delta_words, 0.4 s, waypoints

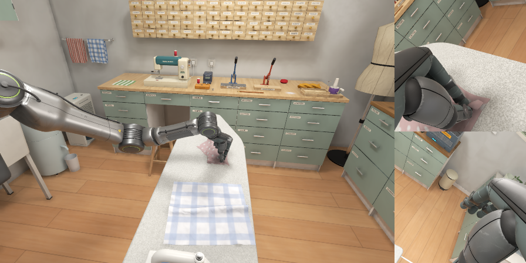R 51 -99 209, 0 100 0, 99 0 -14, 114, tips 18 -13 147, 25 124 148, 5 125 149, -15 125 145, -33 123 122. L 128 569 777, -1 100 0, -62 0 -79, 0, tips 18 -44 149, 20 -60 149, 7 -53 77, -12 -50 68, -26 -49 62. Camera 1469, 0 48 88, 100 -1 0

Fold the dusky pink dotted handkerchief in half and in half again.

R right 0 tipaway 0 L right 1 up 2 open 10t500508498i498485500m500502512r500501507l501502508
